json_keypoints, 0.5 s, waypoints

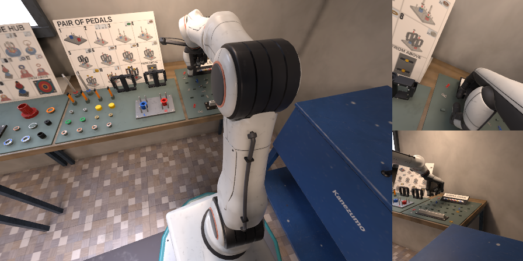R 716 -126 47, 4 3 -100, 90 -43 2, 2, tips 25 49 155, 26 84 157, 9 62 105, -14 57 93, -30 55 85. Base. Camera 13 110 510, 59 -21 -78, -36 -93 -1
{"arm": {"points": [711.6, -130.2, 166.5, 706.4, -121.7, 46.4, 726.5, -131.3, 46.9], "thumb": [24.7, 49.3, 154.7], "index": [25.6, 84.0, 156.6], "middle": [8.8, 61.8, 104.8], "ring": [-14.1, 56.7, 93.5], "little": [-30.4, 54.9, 84.6]}, "base": [0.0, 0.0, 0.000]}

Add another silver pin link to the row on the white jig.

{"arm": {"points": [747.2, -117.0, 147.9, 744.2, -108.7, 27.7, 763.8, -118.9, 28.6], "index": [25.5, 83.5, 156.4], "middle": [8.8, 62.1, 104.7], "ring": [-14.1, 56.8, 93.0], "little": [-29.5, 55.0, 83.8]}, "base": [0.0, -0.1, 0.000]}
